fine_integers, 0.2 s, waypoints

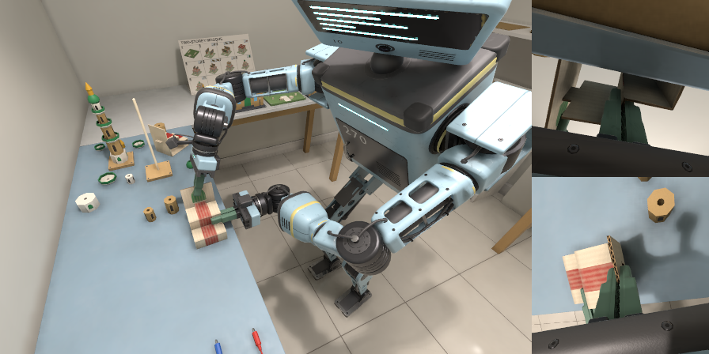R 598 -167 109, 37 10 -92, -12 -98 -15, 2. L 582 -94 49, 99 -12 1, 12 99 0, 2. Base. Camera 705 402 626, -39 -65 -65, -86 51 0
59825,-16748,10876,-29513,2249,-5529,204,58217,-9360,4893,935,15564,-922,203,0,0,0

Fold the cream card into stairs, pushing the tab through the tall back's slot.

59938,-16662,10775,-29592,2220,-5652,0,58114,-9372,4730,852,15597,-972,0,8,-7,0
